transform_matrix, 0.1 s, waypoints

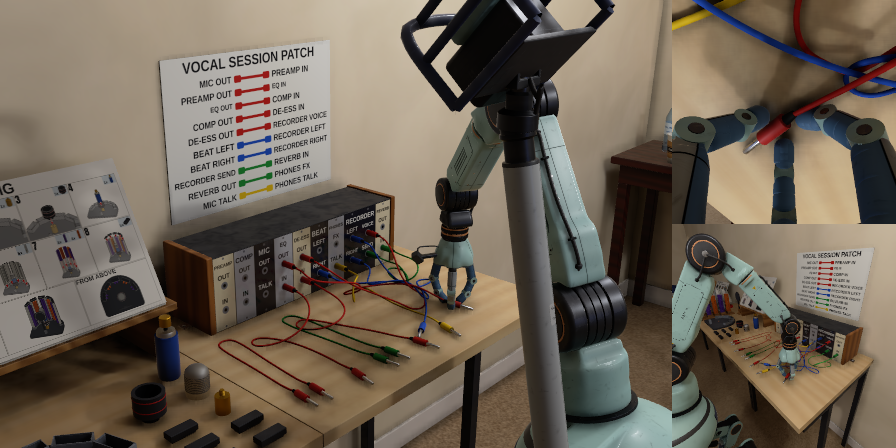R 354 -177 16, 0 0 -100, 56 -83 0, 25, tips 0 -22 146, 17 10 146, -17 10 146. Base. Camera -597 1187 782, 65 -68 -33, -72 -69 0
matrix: 0.831 0.556 -0.005 0.354 0.556 -0.831 -0.001 -0.177 -0.004 -0.002 -1.000 0.016; gripper: 0.025; thumb: 0.000 -0.022 0.146; index: 0.017 0.010 0.146; middle: -0.017 0.010 0.146
base: 0.000 0.000 0.000

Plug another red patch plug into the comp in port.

matrix: 0.831 0.556 -0.005 0.355 0.556 -0.831 -0.001 -0.179 -0.004 -0.002 -1.000 0.018; gripper: 0.031; thumb: 0.000 -0.023 0.147; index: 0.020 0.012 0.146; middle: -0.021 0.012 0.146
